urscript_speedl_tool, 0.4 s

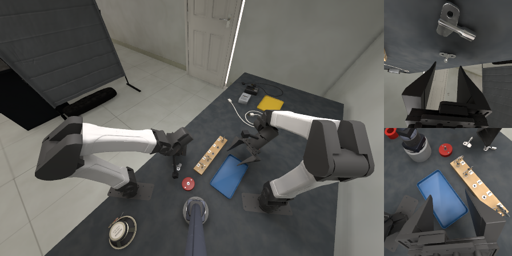R 186 526 278, -64 72 -26, -43 -5 90, 75. L -74 604 352, 8 75 65, -99 0 12, 52. Camera 641, 0 76 65, 100 0 0

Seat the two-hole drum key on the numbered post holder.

speedl(in_tool([0.000, 0.000, 0.000, 0.00, 0.00, 0.00]), a=5) # right
rq_move(1) # right
speedl(in_tool([0.024, -0.009, 0.044, -0.01, -0.05, -0.03]), a=5) # left
rq_move(79) # left
